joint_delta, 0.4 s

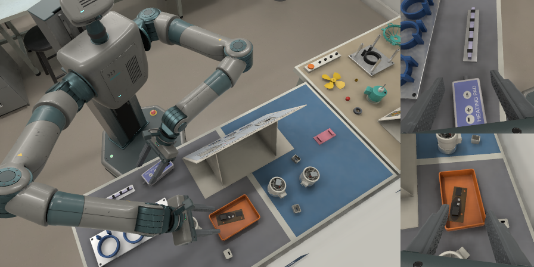R joints -54 134 45 92 -48 37 -27, 742 -254 129, 42 48 -77, 75 -66 0, 60. L joints 97 6 -94 107 -81 45 -4, 432 -248 68, -16 -63 -76, -97 23 0, 76. Torso joints 526. Base. Camera 848 -401 1029, -32 37 -87, 80 60 -4

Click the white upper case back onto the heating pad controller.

R500500501499501501500500 L555527535551542518534500 T499 B500500500
